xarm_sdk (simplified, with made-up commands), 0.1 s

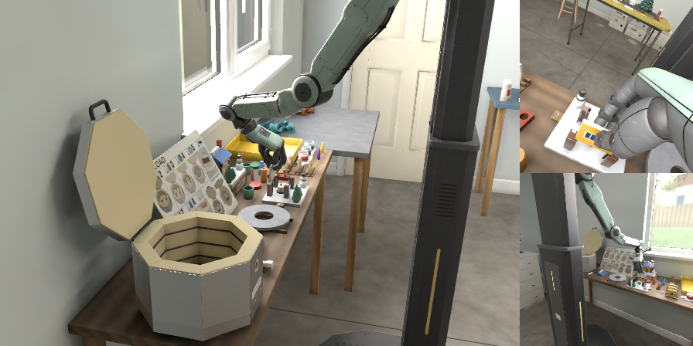R 451 -286 121, -2 -24 -97, -100 1 2, 2, tips 19 46 149, 31 67 150, 8 67 150, -13 52 68. Base. Camera -12 1526 846, 25 -89 -38, -96 -27 1
arm.set_servo_cartesian([450.9, -285.9, 121.0, 178.8, -14.1, -90.1])
arm.set_gripper_position(16)
arm.move_thumb(19.4, 45.8, 148.8)
arm.move_index(30.6, 66.8, 150.3)
arm.move_middle(8.4, 67.5, 149.5)
arm.move_ring(-13.3, 51.6, 67.8)
base.move(0.0, 0.0, 0.0)

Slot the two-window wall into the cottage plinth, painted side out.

arm.set_servo_cartesian([450.9, -285.9, 110.9, 178.8, -14.0, -90.6])
arm.set_gripper_position(0)
arm.move_thumb(20.6, 59.5, 144.4)
arm.move_index(29.9, 59.8, 147.2)
arm.move_middle(7.9, 61.7, 146.7)
arm.move_ring(-13.3, 51.7, 67.8)
